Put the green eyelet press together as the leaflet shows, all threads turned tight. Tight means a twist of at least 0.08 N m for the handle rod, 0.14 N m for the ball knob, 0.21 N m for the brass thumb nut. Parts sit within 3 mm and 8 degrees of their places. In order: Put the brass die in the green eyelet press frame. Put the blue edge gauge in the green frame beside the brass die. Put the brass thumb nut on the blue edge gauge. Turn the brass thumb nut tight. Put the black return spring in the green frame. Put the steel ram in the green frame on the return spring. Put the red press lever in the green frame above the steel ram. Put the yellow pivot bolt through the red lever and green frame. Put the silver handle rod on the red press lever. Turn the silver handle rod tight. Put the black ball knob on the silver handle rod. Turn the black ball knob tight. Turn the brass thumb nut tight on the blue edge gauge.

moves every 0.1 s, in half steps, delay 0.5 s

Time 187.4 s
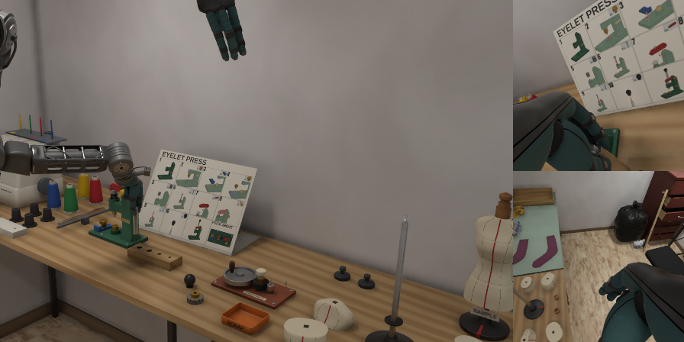C517 R488517525521588542536533413096t515488623i521606624m504606625r487607622e430478446 L406657661499600500501500400008t516465624i524442625m507443625r490458556e328595592

L465434583500444500500e568496557
L473454603502446501500e574488572
L481472605501454503500e571478575
L488484597501462503500e562472570
L491500573502474501500
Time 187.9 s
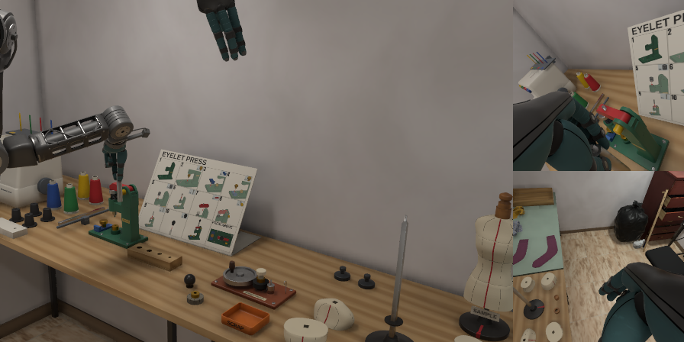C517 R488517525521588542536533413096t515488623i521606624m504606625r487607622e430478446 L393628666498600501550501413008t516465624i524442625m507443625r490458556e336597591

L495518542502486501500
L497526516
hold
hold
hold
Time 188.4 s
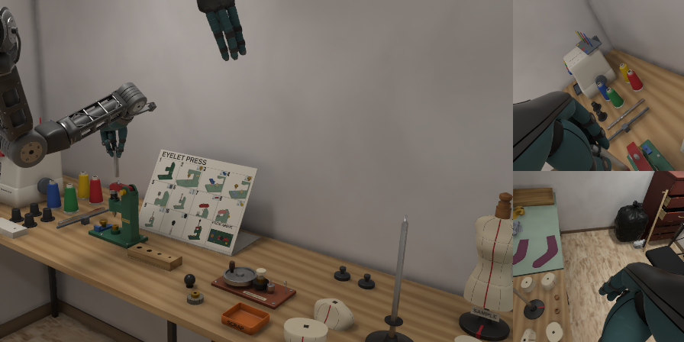C517 R488517525521588542536533413096t515488623i521606624m504606625r487607622e430477446 L388620688498600500579502439008t516465624i524442625m507443625r490458556e350593605

L500504500
L500510500
L500514500
L500516500
L500516500i499507498r499499500
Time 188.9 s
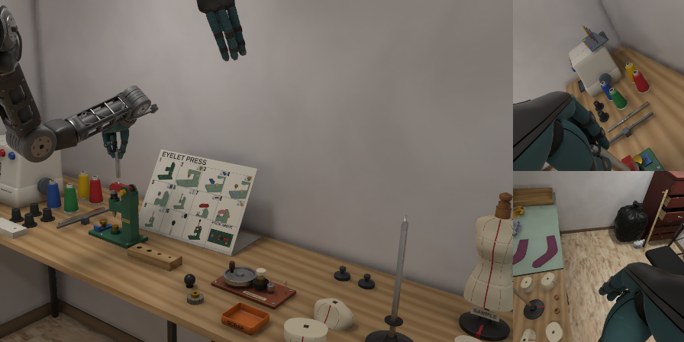C517 R488517525521588542536533413096t515488623i521606624m504606625r487607622e430477446 L387623694497600501583503444008t516465624i524442625m507443625r490458556e353592608

L500514500
L502508501
hold
L500500500
hold
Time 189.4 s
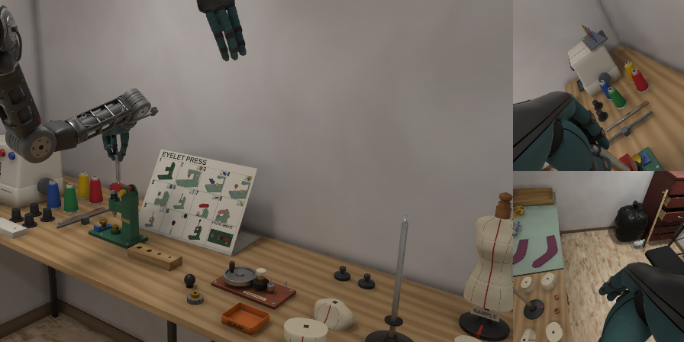C517 R488517525521588542536533413096t515488623i521606624m504606625r487607622e430477446 L387626694497600501583503444008t516465624i524442625m507443625r490458556e353592608

L500500500500508500500
L500502500498548499500
L498502499498592499500e395506479
L497502497500616500500
L499502497500622500500
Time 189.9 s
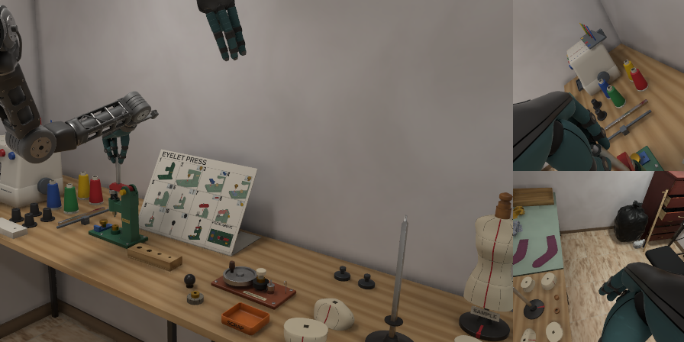C517 R488517525521588542536533413096t515488623i521606624m504606625r487607622e430477446 L387628694497600501583503444007t516465624i524442625m507443625r489457556e353592607

L498502499500624500500e367458502
L498502499501622498500
L498502499499614497500
L498502499499604497500
L498502499501596498500
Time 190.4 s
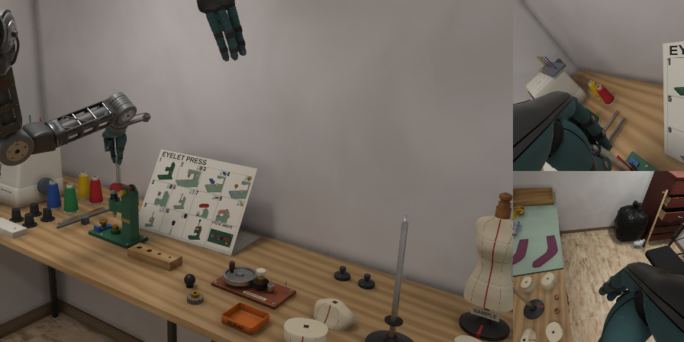C517 R488517525521588542536533413096t515488623i521606624m504606625r487607622e430478446 L387628694498600501541502409007t516465624i524442625m507443625r489457556e336593604

L498500499501590498500
L499500502498588499500e494448557
L499500502498588499500
L499500502500590500500
L499500502500594500500
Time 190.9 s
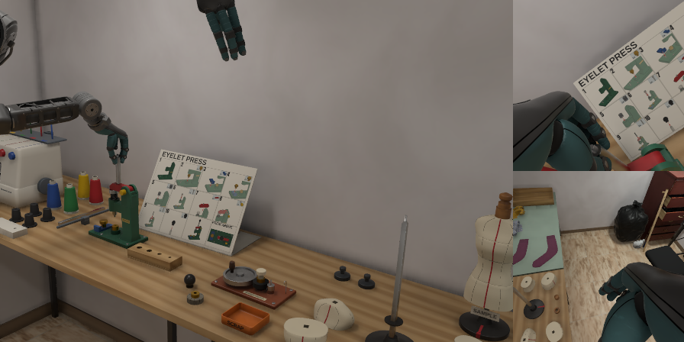C517 R488517525521588542536534413096t515488623i521606624m504606625r487607622e430478446 L387628694500600502435501424007t516465624i524442625m507443625r489457556e305573613

L501502503500604500500t499487496
L502502501500614500500
L500502500500618500500
L500502500500612500500
L499500502499574502500
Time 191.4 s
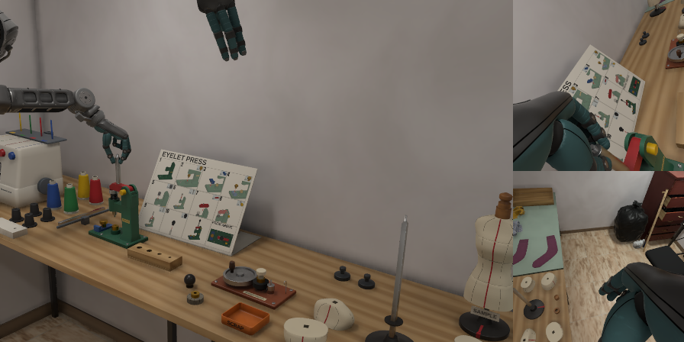C517 R488517525521588542536533413096t515488623i521606624m504606625r487607622e430478446 L387627694501600501401501486007t516465624i524442625m507443625r489457556e307565625

L497498501499532502500
hold
hold
L502498501503496505500t500489497i499506498m499506498
L502498501504486506500t500496499i500502499m500502499
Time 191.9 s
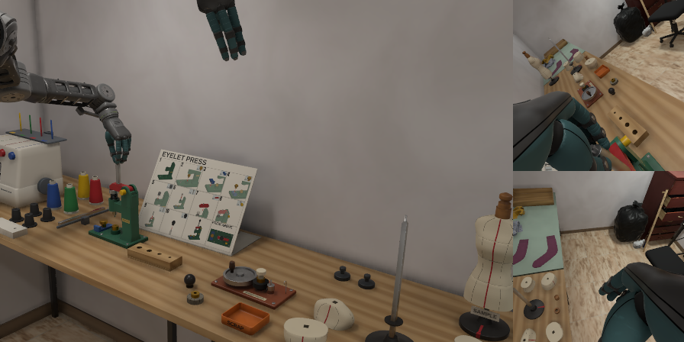C517 R488517525521588542536533413096t515488623i521606624m504606625r487607622e430478446 L387627695502600499433502575007t516465624i524443625m507443625r489457556e331557642

L503500499504448506500t500501500i500499500m500499500
L501500498501406503500t500503500i500497500m500497500
L496500499500384500500t501504500i500495500m500495500e392534436
L497500501501380498500
L501498503503388499500t500501500
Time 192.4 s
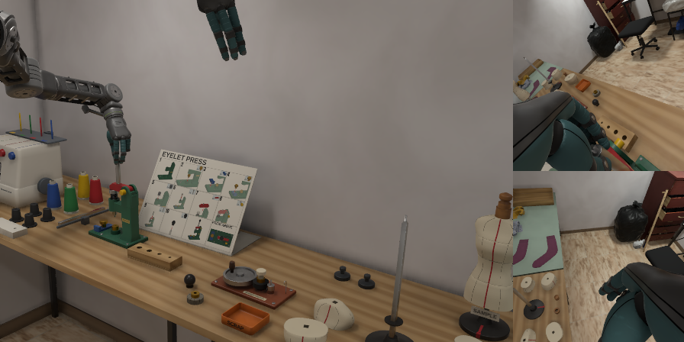C517 R488517525521588542536533413096t515488623i521606624m504606625r487607622e430478446 L387627695500600499444501583008t516465624i524442625m507443625r489457556e336556644

L502498501501400498500i499498500m500498500r500502504e444536432
L502498501501406498500r501503506
L501502498501408498500t499500500r501502507e475534446
L501500498501410498500r500501506
L503500499501406498500r500500504e516556449
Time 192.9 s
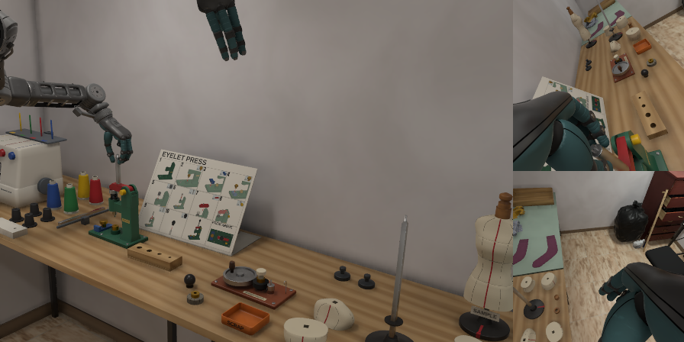C517 R488517525521588542536534413096t515488623i521606624m504606625r487607622e430477446 L387627695497600500402497519016t516470625i524438625m506438625r489457556e315562632

L502500501500402500500r500500503
L500502500500396500500
L500502500501386503500
L500500500499380502500
L502500501499378502500e618544498
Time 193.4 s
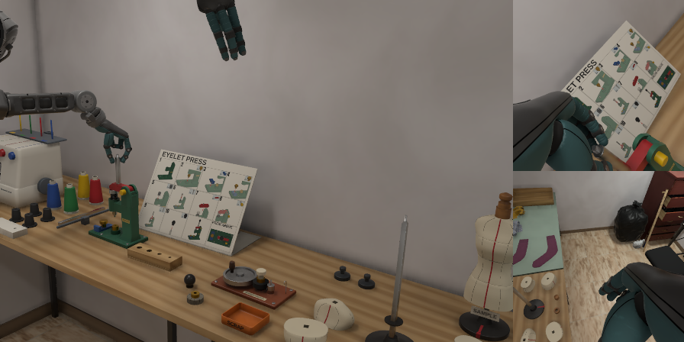C517 R488517525521588542536533413096t515488623i521606624m504606625r487607622e430478446 L387627695499600499421498438018t515470625i524436625m507436625r490460563e305570617

L500500500499376502500
L500500500499376502500
L503500499499396502500e612500525
L501500498499442504500
hold
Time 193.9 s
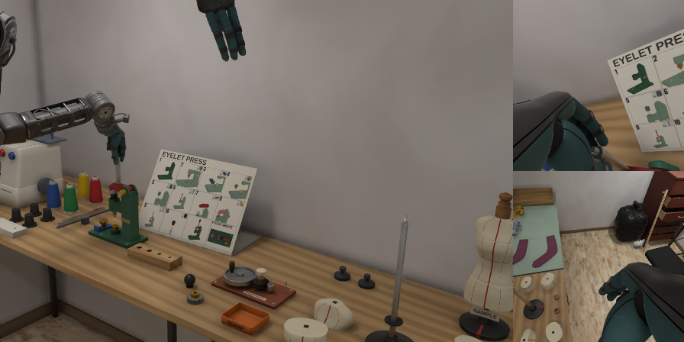C517 R488517525521588542536533413096t515488623i521606624m504606625r487607622e430478446 L387627695501600499507499400018t515470625i523436625m507436625r490460566e323588606

hold
hold
L500502500t500494500i500505500m500505500
L499504497
Lt500494500m500505500
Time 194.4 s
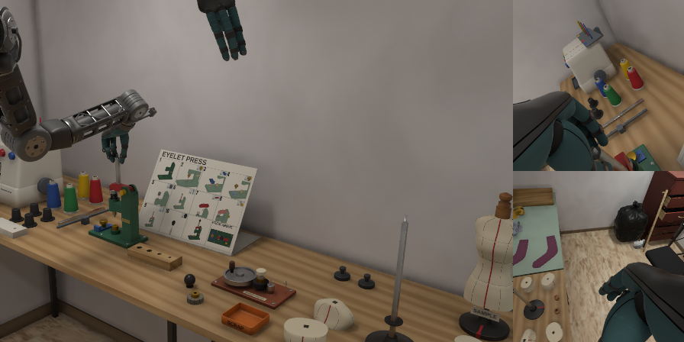C517 R488517525521588542536533413096t515488623i521606624m504606625r487607622e430478446 L387627694501600500583500444019t515470625i523436625m507436625r490460566e350591610

Lt500500499i500505500m500506500
Li500505500m500506500
L500502500500502500500t500498499i500502500m500501499
Lt500490498i499501499m500502498
L501500498500510500500t501484496i499502498m499503497r500500497
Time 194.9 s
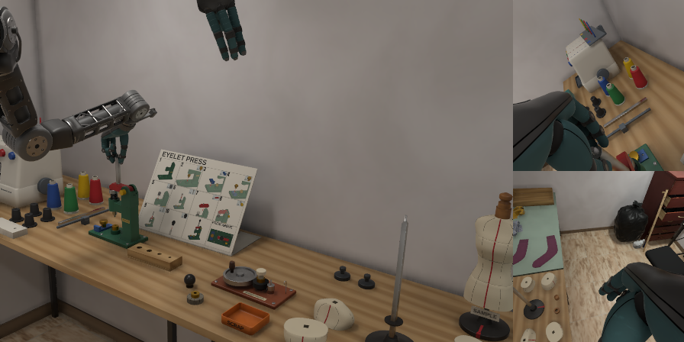C517 R488517525521588542536533413096t515488623i521606624m504606625r487607622e430478446 L387628694500600500583500445013t515467625i524440625m507440626r490460566e350591610

L500500500500548500500t501482495i499506498m499506497
L497502501500592500500i499507497m499507497r500500497
L496502499500618500500t501485495r500500497e373488483
L498502499500624500500
L499502502500624500500t500486495r500500497
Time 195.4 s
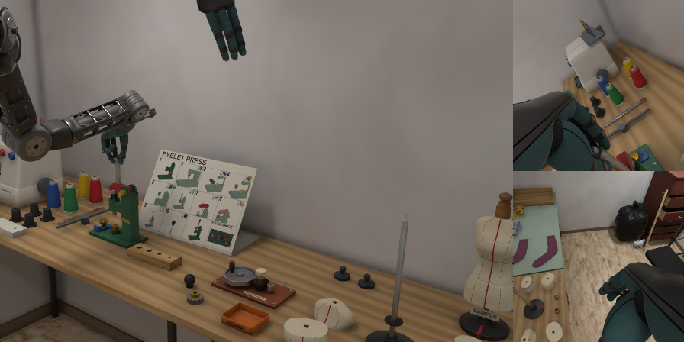C517 R488517525521588542536533413096t515488623i521606624m504606625r487607622e430478446 L387628694500600500583500444010t515467625i524442626m507442625r490460566e350591610

L500502500499622497500e389438519
L500500500499616497500r500499497
L500500500501610498500
L500500500501602498500
L500500500499594497500r500499498e477438553
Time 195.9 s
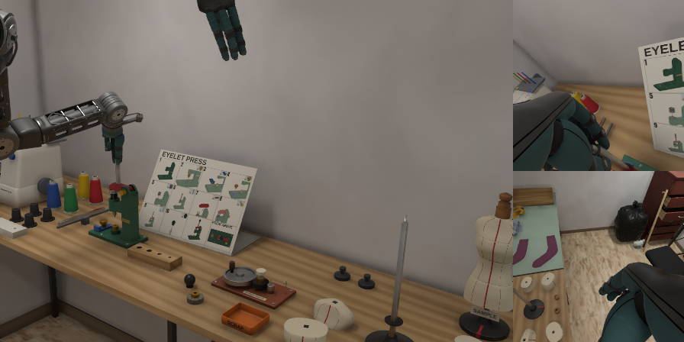C517 R488517525521588542536533413096t515488623i521606624m504606625r487607622e430478446 L387628694499600499520499402007t516464624i524442625m506442625r490459561e326589607

L502500501499588497500
L502500501501590498500
L502500501500592500500
L503500499500598500500
L503500499498610499500
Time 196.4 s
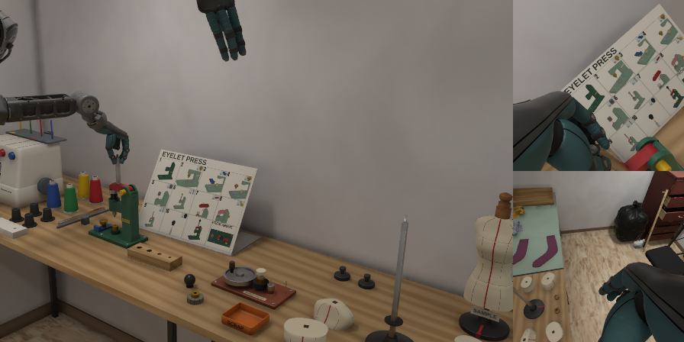C517 R488517525521588542536534413096t515488623i521606624m504606625r487607622e430478446 L387628694498600499422498438007t516464624i524442625m506442625r490458558e304568619

L503502499498618499500
L503502499500622500500
L501500498500604500500
L500498500500558500500
L500500500500520500500
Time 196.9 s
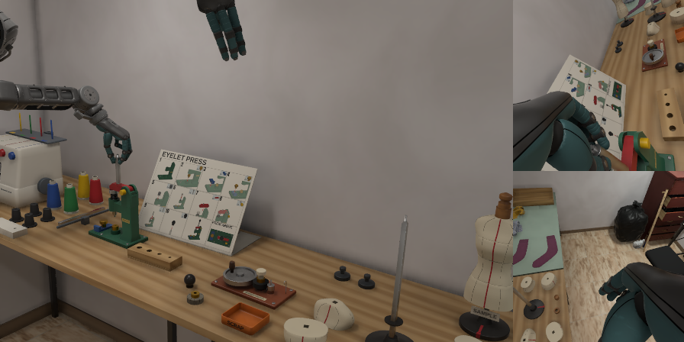C517 R488517525521588542536533413096t515488623i521606624m504606625r487607622e430478446 L387628694498600500400498507007t516465624i524442625m506442625r490458556e311563629

hold
Lt499485495r500499499
L501500498499498502500t499491497i499504499m500504498r500499500
L501498498499496502500t500499500i500501500m500501500r500500501
L503498499499478502500t500502500i500498500m500498500r500501501
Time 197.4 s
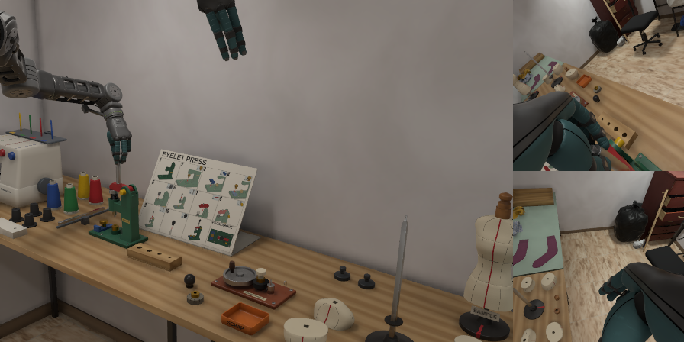C517 R488517525521588542536533413096t515488623i521606624m504606625r487607622e430478446 L387627694500600500443499582007t516465624i524442625m506443625r490458556e334556643

L503500499502436501500t500504500i500496500m500496500r500501500
L499502497502398501500i500496500m500496500
L496502499500380500500i500498500e392534432
L497498501501382498500m500498500
L499496502501392498500i500499500m500498500r500501505e427526433
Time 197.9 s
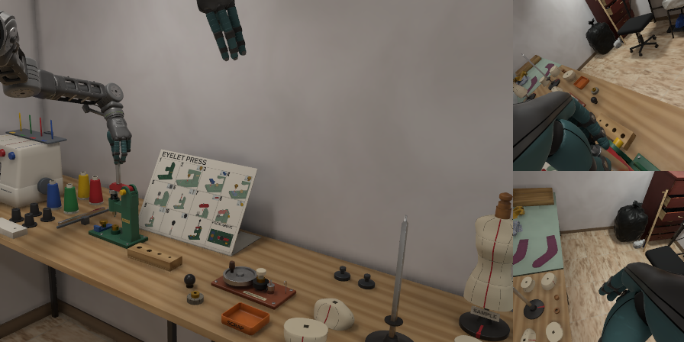C517 R488517525521588542536533413096t515488623i521606624m504606625r487607622e430478446 L387627694499600500443499582008t515466624i524442625m506442625r490457556e334555643

L500500500501400498500e452538432
L502500501503406499500r500500507
L500500500503408499500i500499500r500501505e480534450
L500500500500410500500m501500500r500501504
L503502499500406500500
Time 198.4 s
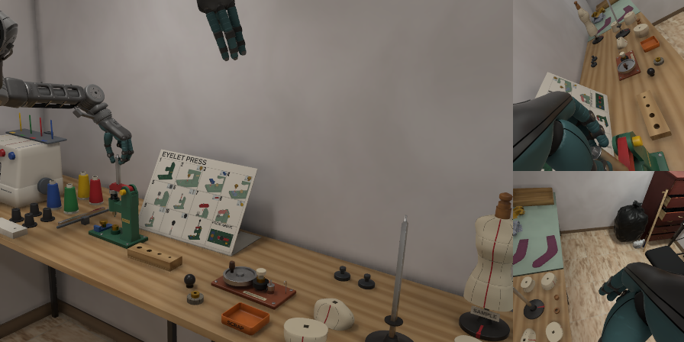C517 R488517525521588542536534413096t515488623i521606624m504606625r487607622e430478446 L387627694498600499400498504016t515469624i524438625m506438625r490458556e310564627

L502500501500400500500
L500500500500392500500r500500501
L500500500500384500500
L500502500502378501500
L500502500501376503500
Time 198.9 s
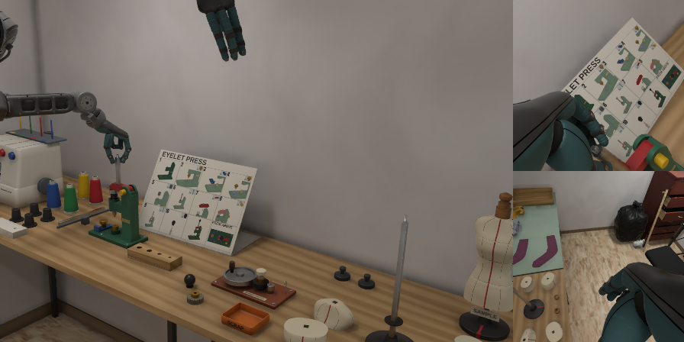C517 R488517525521588542536533413096t515488623i521606624m504606625r487607622e430478446 L387627694498600499425498434018t515469624i524437625m506436626r490460564e305571616

L500500500499378502500e630526512
L500500500497380501500
L500500500499410504500
L501500498499456504500
hold
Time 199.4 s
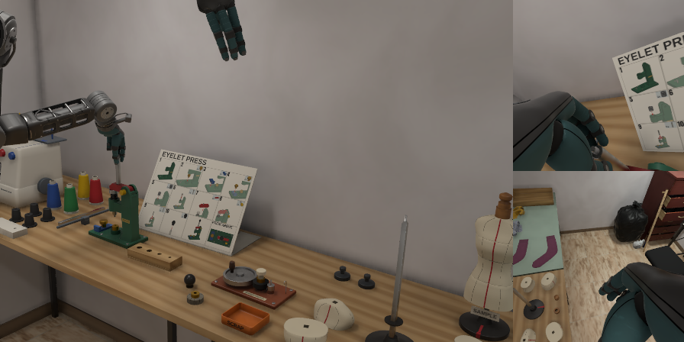C517 R488517525521588542536533413096t515488623i521606624m504606625r487607622e430478446 L387628694501600499513499401018t515469624i524437625m507436626r490460566e324588606

L498502499497498501500
hold
Lt500499500m500502500
Lt500495500i500504500m500506500
L501502498
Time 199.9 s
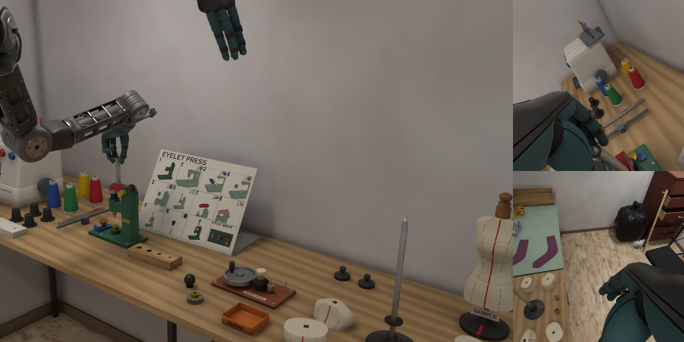C517 R488517525521588542536533413096t515488623i521606624m504606625r487607622e430478446 L387627694500600500583500444018t515470624i524437625m507436626r490460566e350592609

Lt500495500i500504500m500506500
Lt500501500i500504501m500506500
L500500500500502500500i500504500m500501499
Li500506500
Lt500494498i499502499m499504498
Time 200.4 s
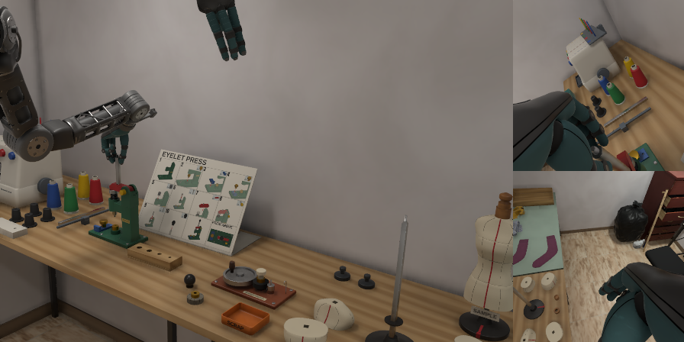C517 R488517525521588542536533413096t515488623i521606624m504606625r487607622e430478446 L387628694500600499583500445016t515469624i524437625m507438626r490460566e351591609

Lt500489497i499504498m499507498r500500498
L500502500500532500500t501487497i498505498m499508498r500500497
L500502500500578500500i499506498e410502486
L498504499500610500500r500500497
L498504499500622500500t499489496i498507497m500506497r500500497
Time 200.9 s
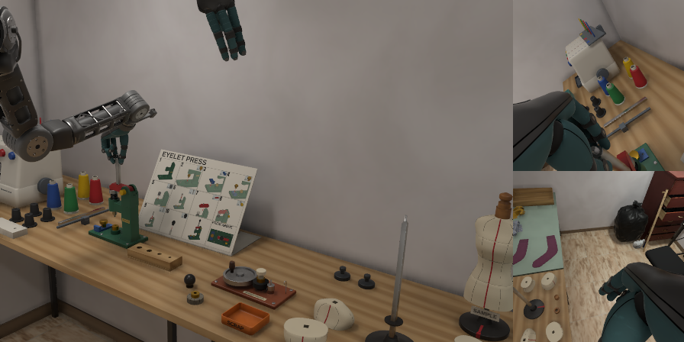C517 R488517525521588542536533413096t515488623i521606624m504606625r487607622e430478446 L387628694500600499583500444011t515469625i525443626m507442625r490460566e351591609

L501504498499624497500t499487496i498507497m500506497e373462495
L499504497499622497500t499486495i498508497m500507496r500500497
L501502498499618497500
L501502498501612498500r500499497
L501502498501606498500
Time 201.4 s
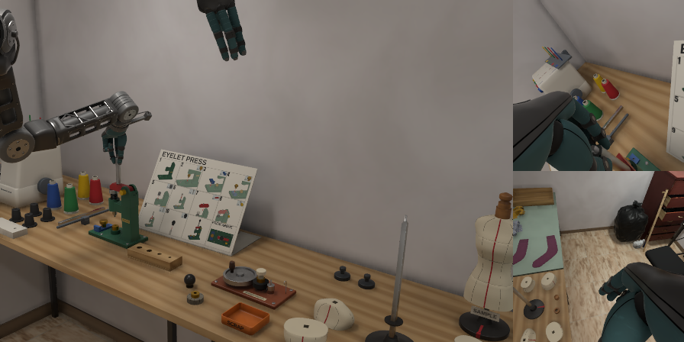C517 R488517525521588542536533413096t515488623i521606624m504606625r487607622e430478446 L387628694499600499549500413007t517466625i524443626m506445626r490460563e336591607

L501502498501596498500t499486495r500499498
L502502501498590499500e494448553
L502502501498588499500
L501502498498592499500t498486496m500508497r500499499
L501502498500596500500
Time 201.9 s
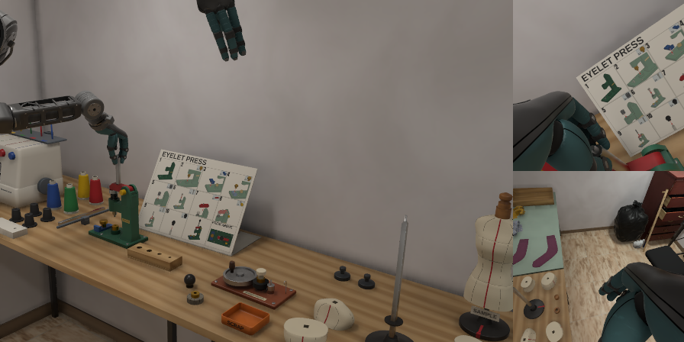C517 R488517525521588542536534413096t515488623i521606624m504606625r487607622e430478446 L387628694498600499447498415007t516466624i524443625m506444625r490460559e309577612

L501502498500606500500
L501502498498616499500
L501504498498620499500
L501502498500616500500
L498500499499578502500t498485495i499506498r500499500
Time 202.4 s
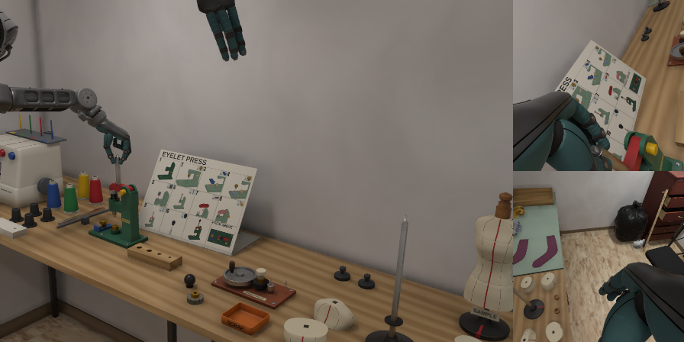C517 R488517525521588542536533413096t515488623i521606624m504606625r487607622e430478446 L387628694498600500401498483007t516466624i524443625m506445625r490458557e308564625

L498500499499532502500
Lt497487496i499505498m499507496
Lt497489497i499504499m499506497
Lt498492498i499503499m500505498
L498500499499498502500t500497499i500501499m500502499
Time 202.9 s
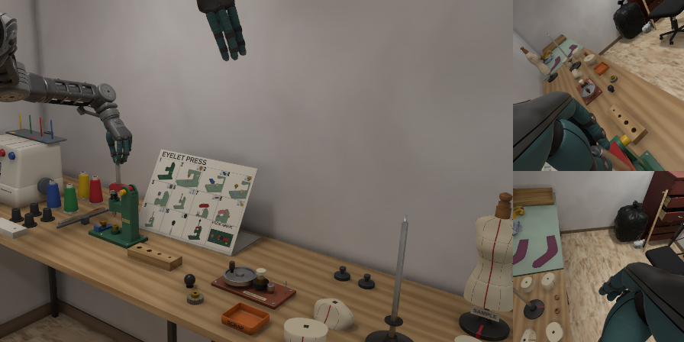C517 R488517525521588542536533413096t515488623i521606624m504606625r487607622e430478446 L388628694500600501433499574007t516467625i524443625m507445625r490458556e330557641

L498500499499490502500t501501500i500499500m501499500
L498502499499454502500t501503500i500497500m500497500
L499502497500410500500t500505500i500495500m500495500
L496502499500384500500t500505500i500494500m500492500r500502504e392534438
L497500501500380500500t500503500i499496500r500503506
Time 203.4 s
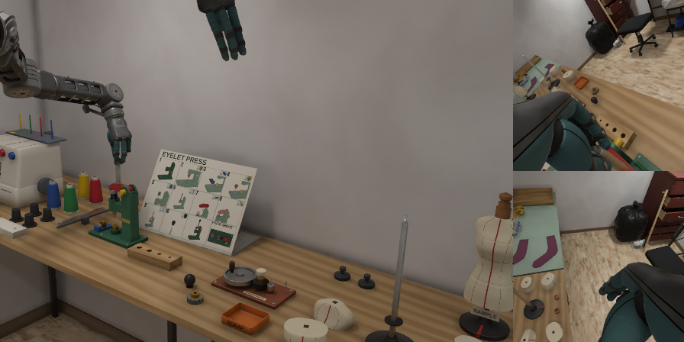C517 R488517525521588542536533413096t515488623i521606624m504606625r487607622e430478446 L387627694499600500444499583007t515466625i524443626m506444626r490457556e335556643

L501496503503388499500t500499500m500497500r500503507
L502496501503398499500r500501506e440536431
L502498501501404498500r500500504e462538435
L502500501501408498500
L500498500503408499500r500500501e488536452
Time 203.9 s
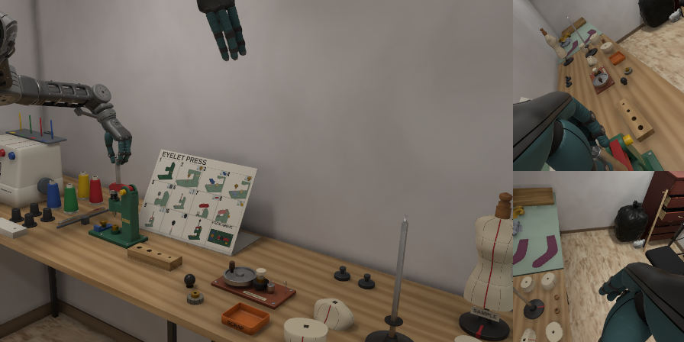C517 R488517525521588542536533413096t515488623i521606624m504606625r487607622e430478446 L387628694497600499409498542018t515471625i525438625m507439626r490457557e320561636

L501500498502406501500r500500501
L503500499500402500500
L502500501500396500500
L502500501500388500500
L503502499500382500500
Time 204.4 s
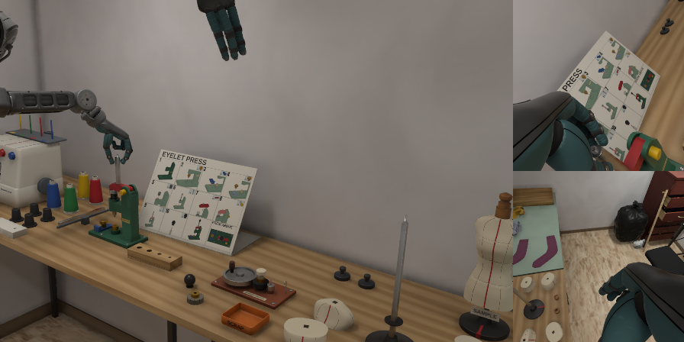C517 R488517525521588542536533413096t515488623i521606624m504606625r487607622e430478446 L387628694498600499416498446019t516470625i524436625m507436626r490460565e305570617

L502500501501378503500
L500500500499376502500
L500500500499378502500e632514519
L501502498499392502500
L501500498499436504500
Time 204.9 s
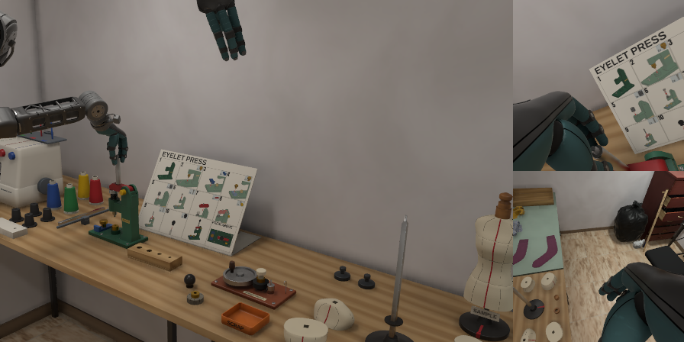C517 R488517525521588542536533413096t515488623i521606624m504606625r487607622e430478446 L387628694500600499483499402019t516470625i524436625m507436626r490460566e316584608

hold
hold
L500500500
Lt499494500i500505500m500506500
hold
